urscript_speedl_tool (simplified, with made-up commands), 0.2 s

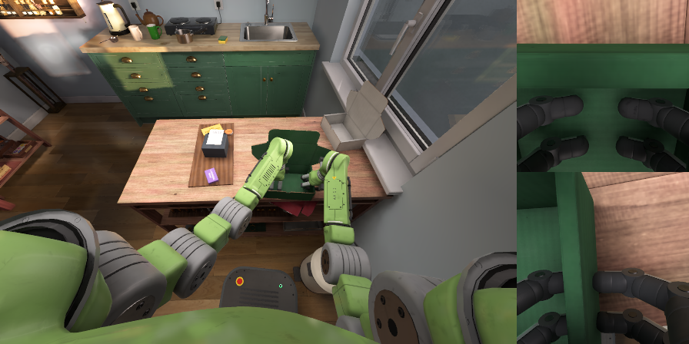R 256 714 414, -3 97 22, 99 5 -10, 5, tips 19 -22 129, 18 0 126, -18 1 126, -18 -20 127. L 82 736 440, 0 100 0, 10 0 100, 26, tips 18 19 130, 18 -23 133, -18 -19 131, -18 19 131. Base. Camera 1519, 0 82 57, 100 0 0

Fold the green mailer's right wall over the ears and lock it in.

right: speedl(in_tool([0.032, -0.068, 0.011, -0.02, 0.01, 0.21]), a=5)
right: rq_move(255)
right: set_thumb([0.000, 0.000, 0.000])
right: set_index([0.000, 0.000, 0.000])
right: set_middle([0.000, 0.000, 0.000])
right: set_ring([0.000, 0.000, 0.000])
left: speedl(in_tool([0.064, 0.077, -0.001, -0.02, 0.01, 0.23]), a=5)
left: rq_move(208)
left: set_thumb([0.000, 0.000, 0.000])
left: set_index([0.000, 0.011, -0.001])
left: set_middle([0.000, 0.000, 0.000])
left: set_ring([0.000, 0.000, 0.000])
set_base([0.000, 0.000, 0.00])
